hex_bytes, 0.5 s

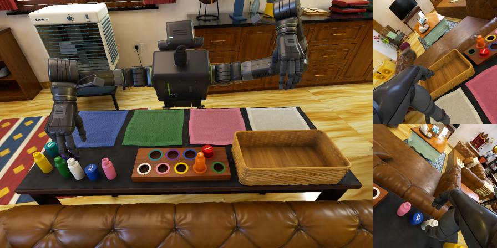R -339 425 420, 0 100 0, 0 0 -100, 48, tips 15 15 124, 23 78 126, 6 78 125, -10 40 66, -22 39 60. L 311 313 625, 0 100 0, -1 0 100, 96, tips 15 12 123, 21 -106 124, 4 -106 125, -13 -107 122, -28 -104 102. Base. Camera 572, -1 64 77, 100 2 0

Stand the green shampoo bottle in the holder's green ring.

41F7FC9158008008007F78008008008008008008008008008008008008008008008048007FE800800800000800800800800800800800800800800800800800800800800800800
